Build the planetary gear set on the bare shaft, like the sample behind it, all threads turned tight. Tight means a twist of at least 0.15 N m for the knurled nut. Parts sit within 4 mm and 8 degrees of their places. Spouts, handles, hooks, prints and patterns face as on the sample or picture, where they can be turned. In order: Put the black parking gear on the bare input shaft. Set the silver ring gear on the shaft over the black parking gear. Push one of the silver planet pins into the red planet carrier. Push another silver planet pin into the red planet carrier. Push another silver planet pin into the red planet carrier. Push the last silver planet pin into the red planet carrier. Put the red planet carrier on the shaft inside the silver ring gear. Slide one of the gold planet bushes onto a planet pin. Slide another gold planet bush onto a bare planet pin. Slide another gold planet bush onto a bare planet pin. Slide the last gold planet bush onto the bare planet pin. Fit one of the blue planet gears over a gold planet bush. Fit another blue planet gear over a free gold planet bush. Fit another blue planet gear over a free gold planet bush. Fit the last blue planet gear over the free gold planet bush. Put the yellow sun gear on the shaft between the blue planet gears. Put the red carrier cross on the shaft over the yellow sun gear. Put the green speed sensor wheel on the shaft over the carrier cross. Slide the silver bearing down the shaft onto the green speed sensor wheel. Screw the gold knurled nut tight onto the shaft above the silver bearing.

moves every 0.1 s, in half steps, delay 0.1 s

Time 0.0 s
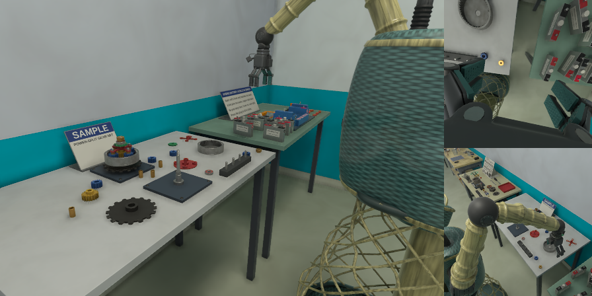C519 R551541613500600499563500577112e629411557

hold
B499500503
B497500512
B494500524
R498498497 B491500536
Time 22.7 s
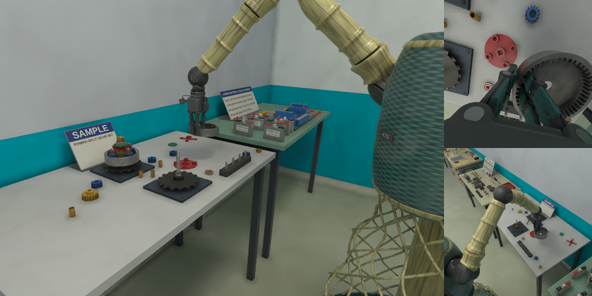C519 R476584547499600499550501586015e559440528

R475460398505500497500
R475464395
R474466396
R475470395503500498500
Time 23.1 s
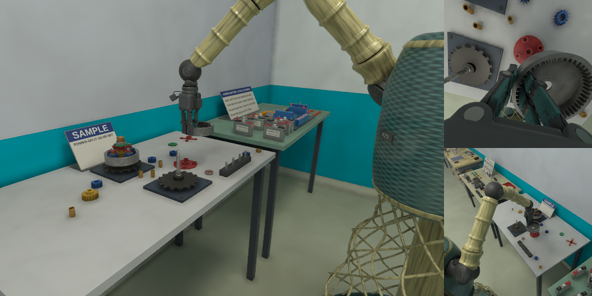C519 R470577525499600499551501586015e558437513

R476474400
R475476398
R475478398506500499500
R477482402506502499500
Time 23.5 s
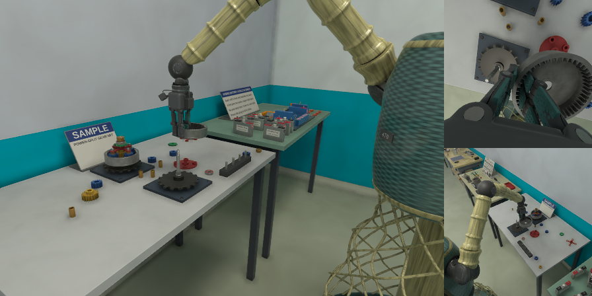C519 R465574503500600498551502586015e557438498

R480486411
R483490426
R485492441
R489496452
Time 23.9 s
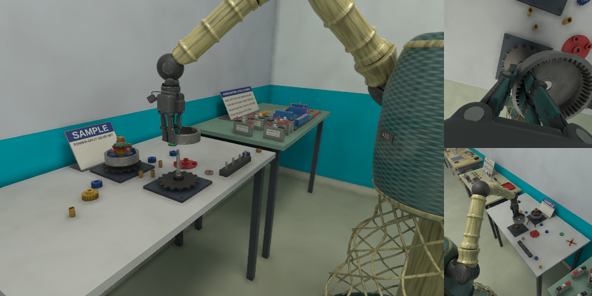C519 R460573483499600499552501585015e556442485

R493496462
R497498476
R498498489
R501496497
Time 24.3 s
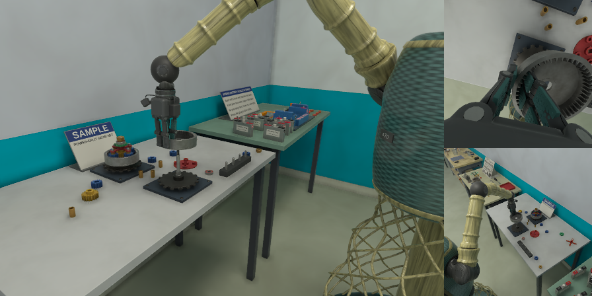C519 R457575474499600499552501585015e555444480

hold
hold
R503486501507500496500
R503488501
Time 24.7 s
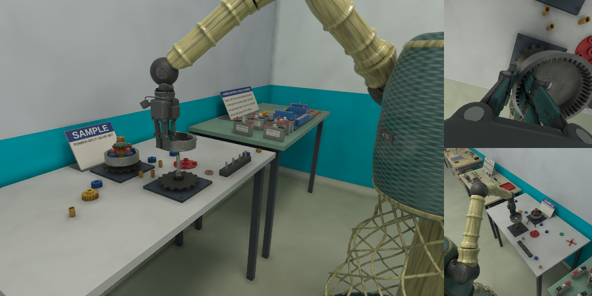C519 R457576474499600499552501585015e554445480

hold
hold
hold
R504486500507500496500
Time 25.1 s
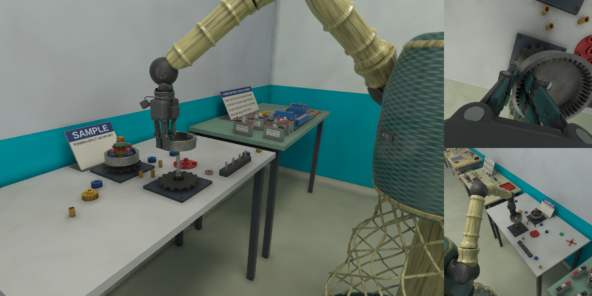C519 R457576474500600499552501585015e554445480

R504486500
hold
hold
R503494501
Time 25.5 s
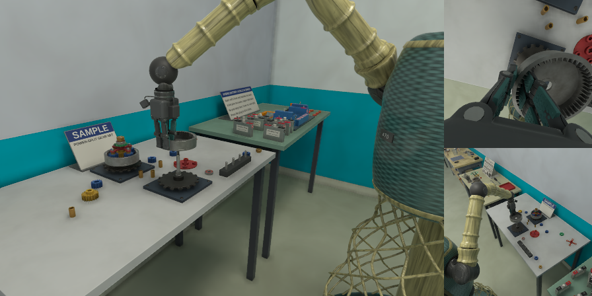C519 R457575474500600500552500585015e554445479

R504498500508500497500
R504506500
R504510500510500496500
R504514502
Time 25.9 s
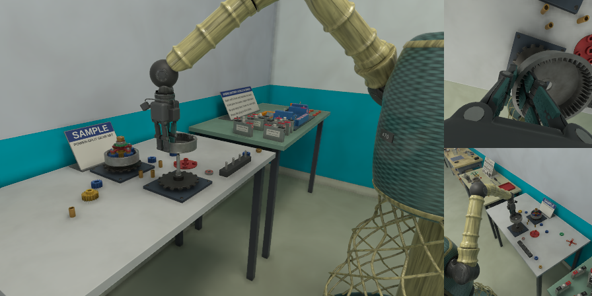C519 R458578474500600502552498585015e554446478

R503516501
R504516500
R504516500
R502516499
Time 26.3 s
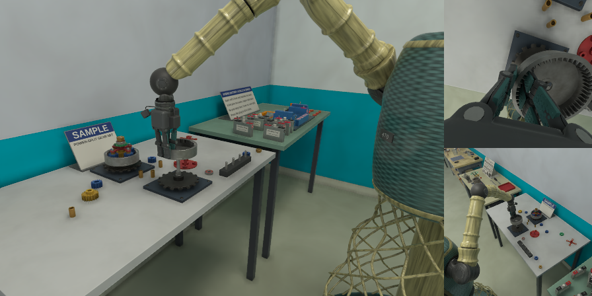C519 R458584474501600503552497585015e552449477

R502520499
R502528499
R503534501
R503532501
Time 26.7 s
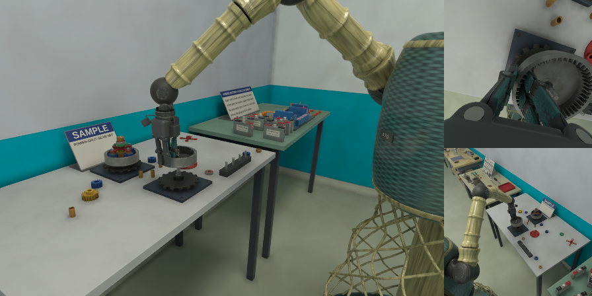C519 R458592474500600503552497585015e549453477

R504524500
R502512499
R503502501
hold
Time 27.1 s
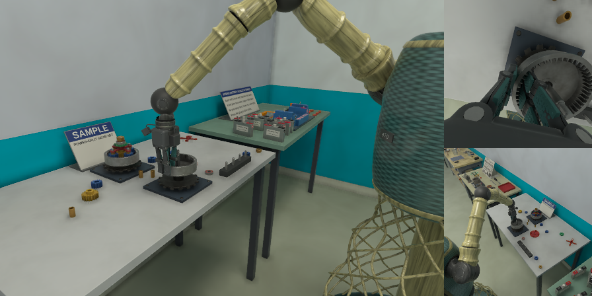C519 R458599474500600503552498585015e546458476

R504490500
hold
hold
hold
R503492501
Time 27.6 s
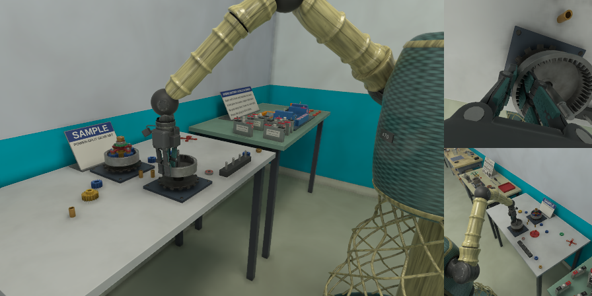C519 R458599474500600503552497585015e546458476

R503496501
R502498499
R502498499
R502498499
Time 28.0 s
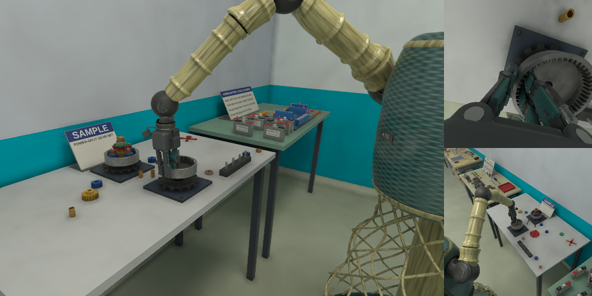C519 R458601474501600503552497585015e545459476

R503498501
R503498501
R503498501
R502498499
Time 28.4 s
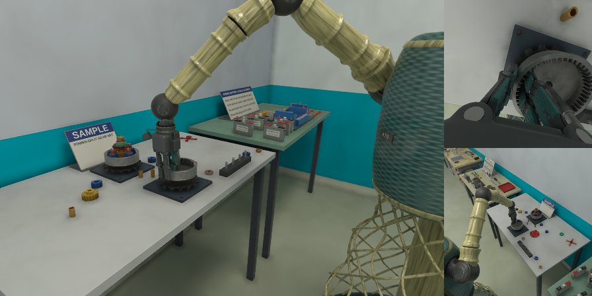C519 R458603474501600503552497585015e545460476

R502498499
R503498501
R503496501
hold
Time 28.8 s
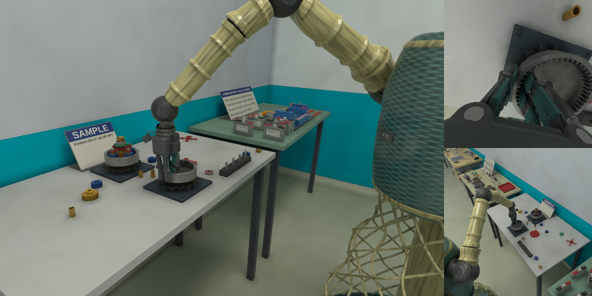C519 R458605474500600503552497585015e544462476

hold
R502498499500500500512
hold
hold
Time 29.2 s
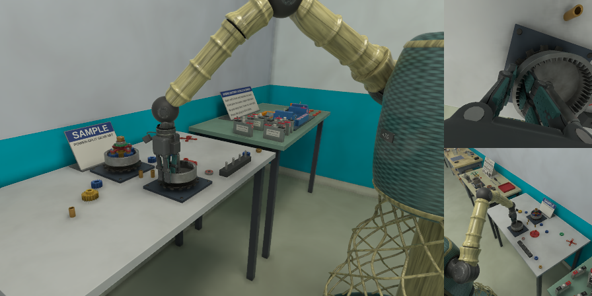C519 R458605474500600501552499585023e543462477

hold
hold
R503500501
hold
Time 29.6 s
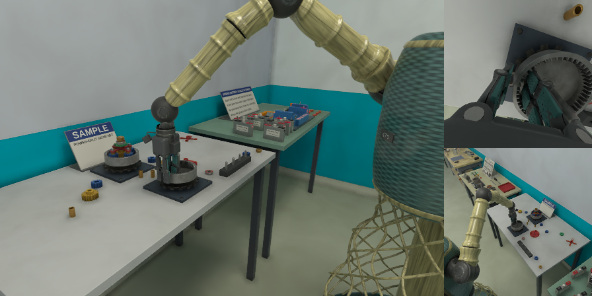C519 R458605474501600503552497585027e543462476

hold
hold
hold
R500500500
R498502501
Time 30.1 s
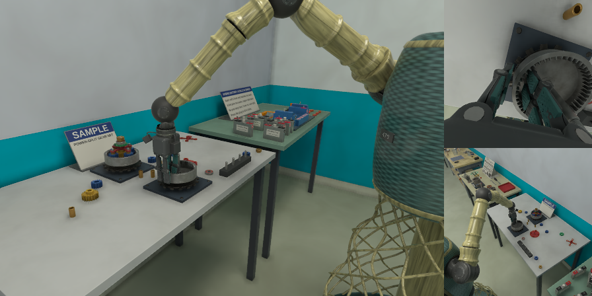C519 R458605474501600503552497585027e544462476

hold
hold
hold
R500490500
R500476500
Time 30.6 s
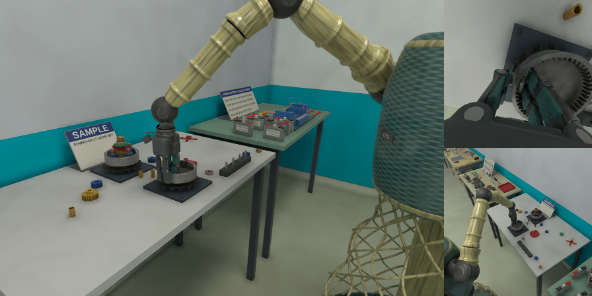C519 R458605474501600503552497585027e543463476

R502452499
R502434499
R504418502
R510416508500500500496
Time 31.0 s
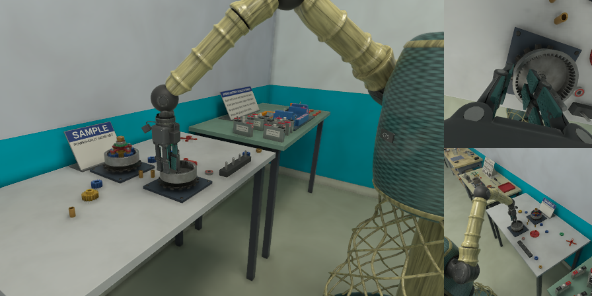C519 R458594474500600503552497585027e547457477

R517424513
R523436519
R529448524
R533460531
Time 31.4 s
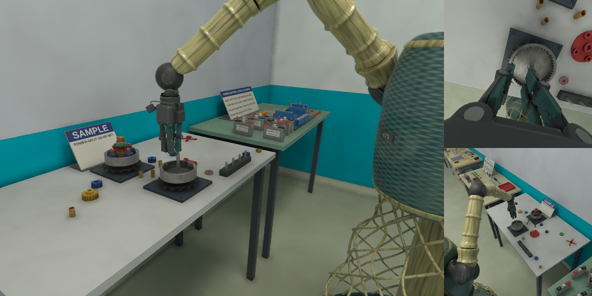C519 R462578478500600503552498585023e555445478

R541472536
R550482542499498498500
R557492550
R564504557
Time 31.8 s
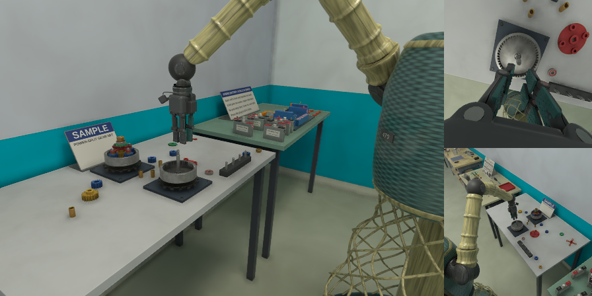C519 R472573486500600502551498586023e562436483

R571520562498498501500
R576530566
R576540566
R572546564499498498500
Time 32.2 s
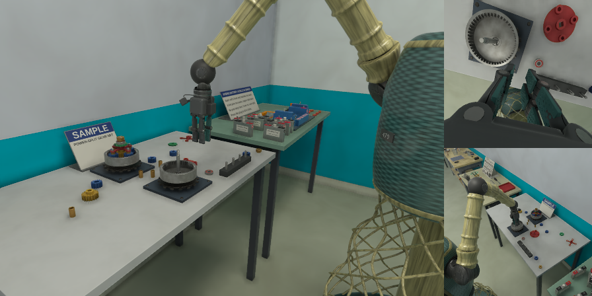C519 R487577500499600501551500586023e567429493

R571554562
R567558559
R557556547500500500500
R543550535
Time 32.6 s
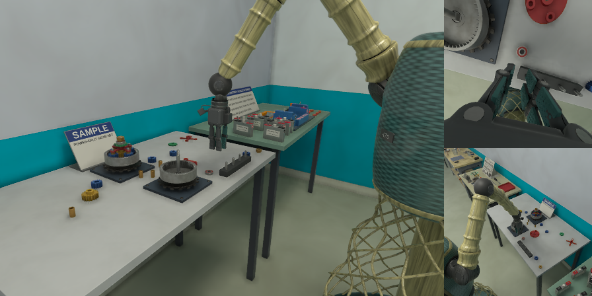C519 R502589514500600500550500587023e566429504

R525536522
R514524510
R505512504
hold
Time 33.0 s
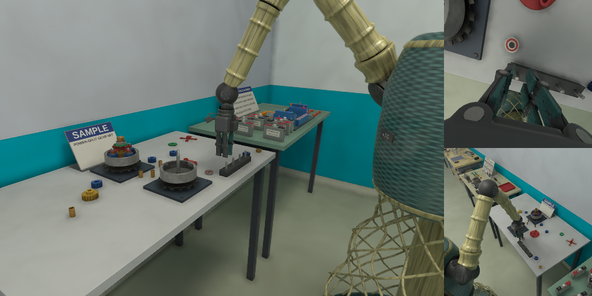C519 R507597518500600500550500587023e563432509

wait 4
R499498498
hold
hold
hold
R502506499
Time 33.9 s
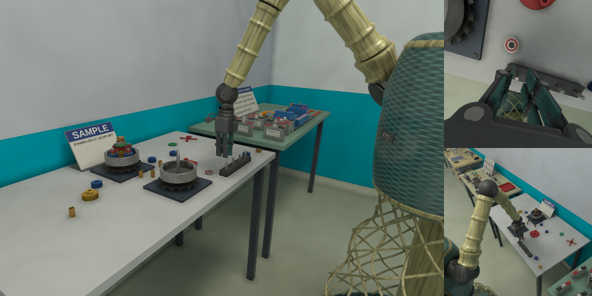C519 R507597518500600500550500587023e563432509

R502516499
R500528500
R500538500499498498500
R502540499
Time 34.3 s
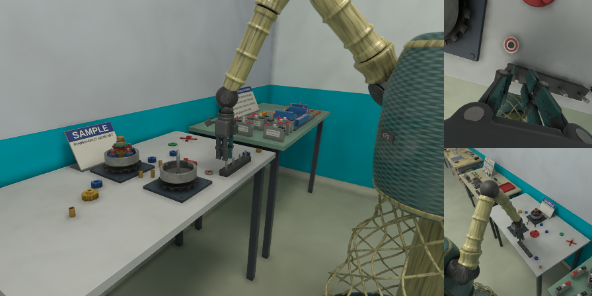C519 R507601518500600500550500587023e561435510

R500534500
R502524499
R502516499
hold
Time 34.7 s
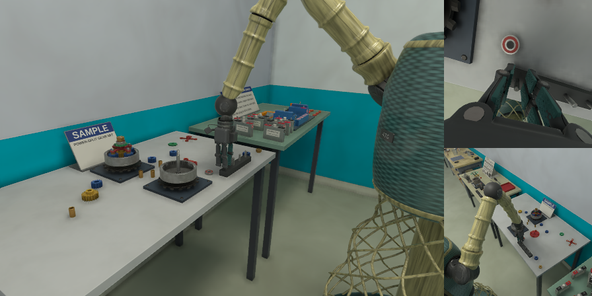C519 R507608518501600500549500587023e556440511

hold
R500500500500502500477
hold
hold
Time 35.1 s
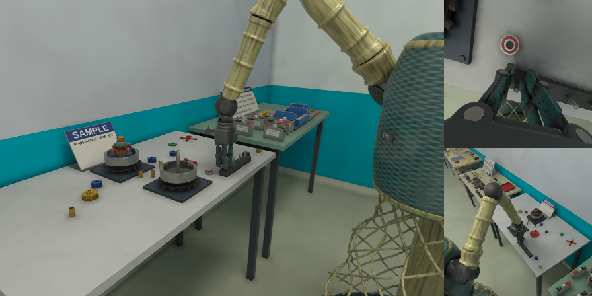C519 R507609518500600500550500587019e555441511

hold
hold
hold
R502488499
R502476499
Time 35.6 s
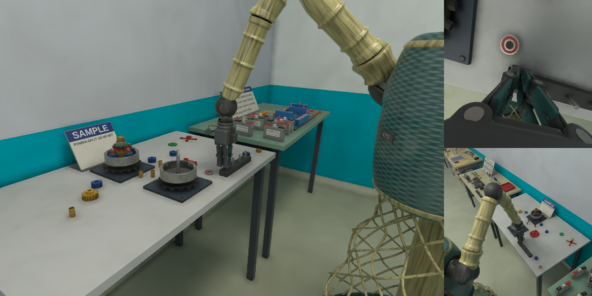C519 R507609518501600500550500587008e555441511

R500464500
R498454501
R492456503
R483464506
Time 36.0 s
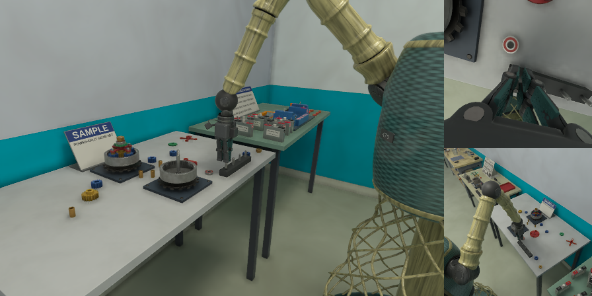C519 R507602518500600500550500587008e560436510

R470470512
R457476517
R438482524
R420488531
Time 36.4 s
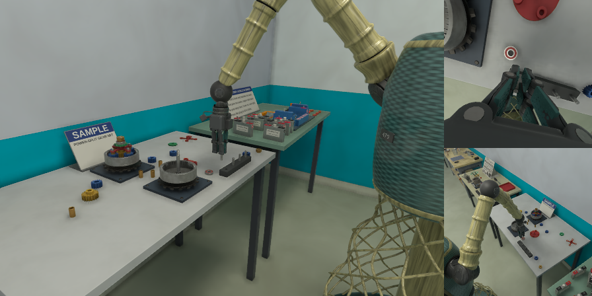C519 R501595520501600500550500587008e562434511

R409498535
R404506538
R401512538
R401518538
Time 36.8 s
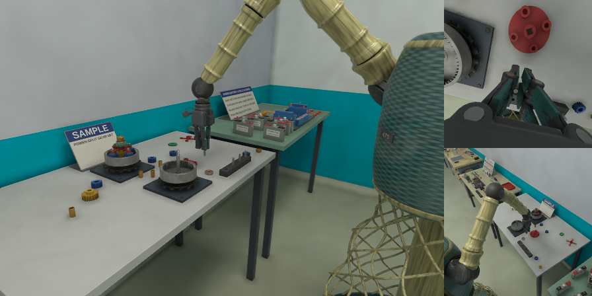C519 R482594528501600500550500587008e555442515

R405524537
R411530534
R425530527
R444530520
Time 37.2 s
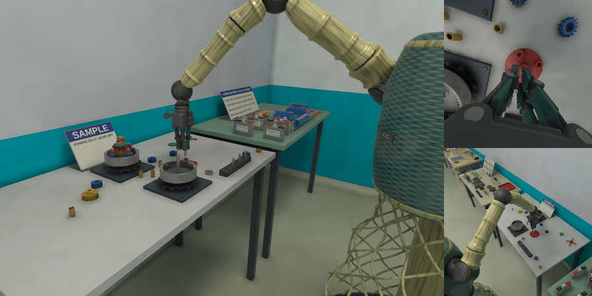C519 R461599536502600499550500587008e544456520

R470524512
R486518504
R496508500
hold
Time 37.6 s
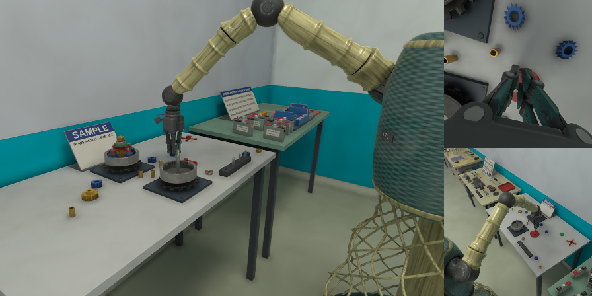C519 R452605539501600500550500587008e540465521

hold
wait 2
R500500500
R502504499
R502506499499500503500
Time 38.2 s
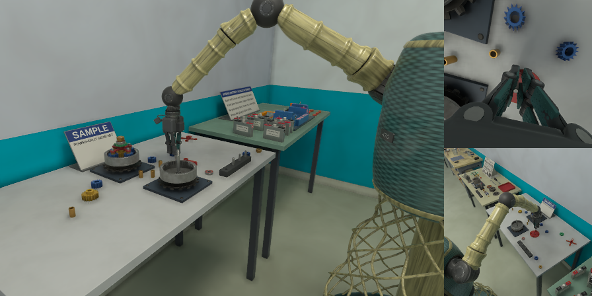C519 R452605539500600500550500587008e539466522

R502508499
R502506499
R502508499
R500508500
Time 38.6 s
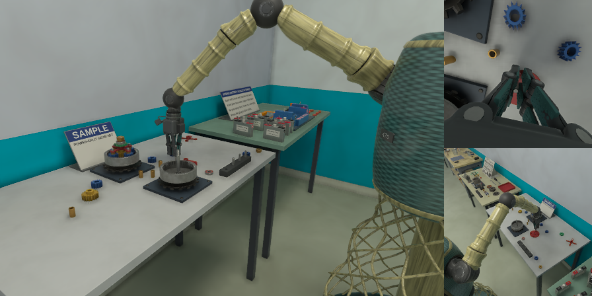C519 R453607539499600499550501587008e539466522

R500508500
R500508500
R500512500
R500512500
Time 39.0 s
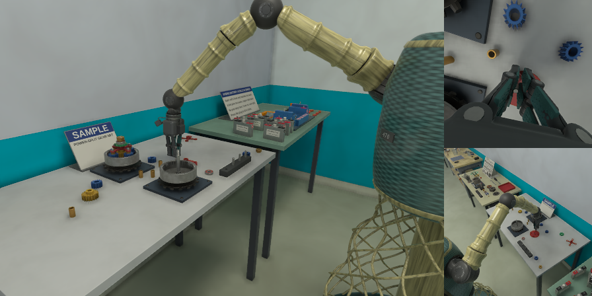C519 R453608539499600499550501587008e539467522

hold
hold
R500500500
hold
hold
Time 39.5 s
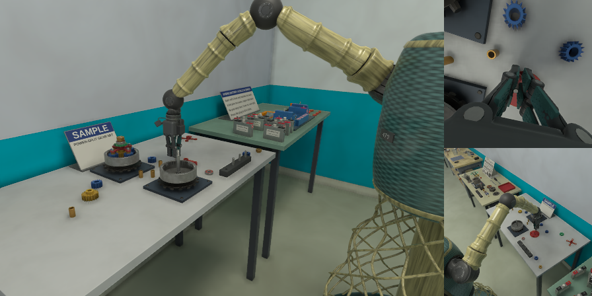C519 R452608539499600499550501587008e539467522

hold
R500500500500500500510
R500500500500500500508
hold
hold
